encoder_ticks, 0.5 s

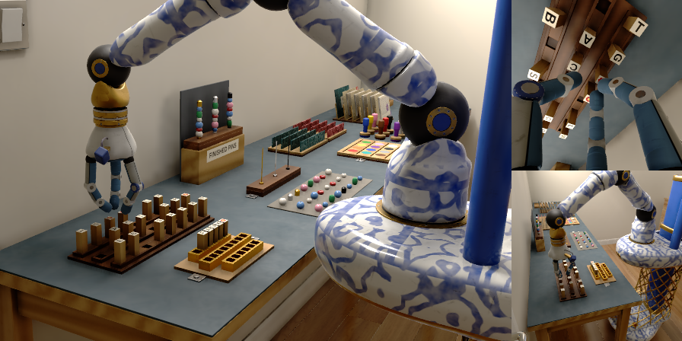R joints -26 46 -10 79 9 55 14, 582 186 80, 0 0 -100, 100 -1 0, 16, tips 0 -28 147, 8 5 147, -9 5 147. Torso joints 519. Base. Camera -155 1070 482, 43 -86 -28, -89 -46 4
1754,2576,1935,2946,2148,2678,2210,16,0,-28,147,8,5,147,-9,5,147,519,0,0,2048

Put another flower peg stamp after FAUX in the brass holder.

1763,2607,1938,2899,2151,2694,2208,16,0,-28,147,9,5,147,-9,5,147,519,0,0,2048
